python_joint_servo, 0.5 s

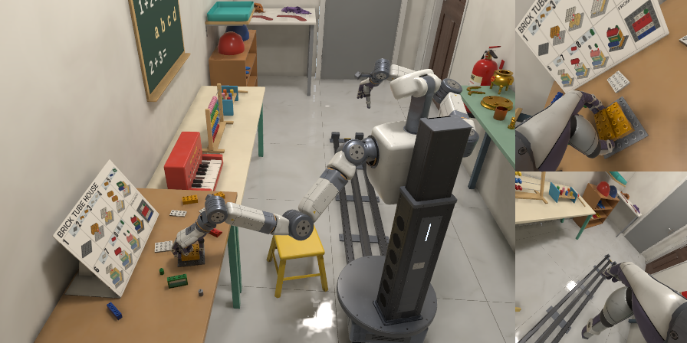R joints 100 22 -74 98 -114 99 -109, 564 -26 234, 0 0 -100, 100 0 0, 96, tips 15 -12 123, 21 106 124, 4 106 125, -13 107 122, -28 104 102. L joints -39 44 114 70 30 -83 -7, -99 861 34, 1 1 -100, -4 -100 -1, 58, tips 15 -11 124, 24 -83 126, 6 -84 125, -10 -43 56, -22 -41 51. Torso joints 500. Base. Camera -1167 780 1076, 82 -13 -56, -17 -99 -2
right.servo_j([1.753, 0.384, -1.285, 1.714, -1.984, 1.720, -1.906])
right.gripper.move(0.096)
right.move_thumb(0.015, -0.012, 0.123)
right.move_index(0.021, 0.106, 0.124)
right.move_middle(0.004, 0.106, 0.125)
right.move_ring(-0.013, 0.107, 0.122)
right.move_little(-0.028, 0.104, 0.102)
left.servo_j([-0.684, 0.759, 1.989, 1.214, 0.518, -1.449, -0.114])
left.gripper.move(0.058)
left.move_thumb(0.015, -0.011, 0.124)
left.move_index(0.024, -0.083, 0.126)
left.move_middle(0.006, -0.084, 0.125)
left.move_ring(-0.010, -0.043, 0.056)
left.move_little(-0.022, -0.041, 0.051)
torso.move(0.500)
base.move(0.000, 0.000, 0.000)

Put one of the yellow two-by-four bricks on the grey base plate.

right.servo_j([1.754, 0.382, -1.286, 1.713, -1.984, 1.721, -1.906])
left.servo_j([-0.674, 0.753, 1.979, 1.209, 0.516, -1.436, -0.116])
left.gripper.move(0.043)
left.move_thumb(0.019, -0.044, 0.117)
left.move_index(0.023, -0.066, 0.123)
left.move_middle(0.006, -0.067, 0.121)
left.move_little(-0.021, -0.041, 0.051)
